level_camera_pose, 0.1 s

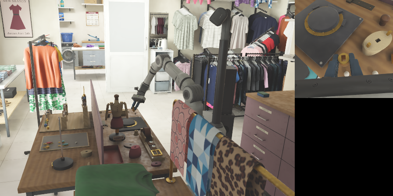R -101 716 2064, -39 71 -59, -83 0 56, 23. Base. Camera 786, 1 29 96, 100 -2 0
R475679766461571441417500556023 B500500500

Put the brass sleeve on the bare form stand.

R476678765461571441417500556000
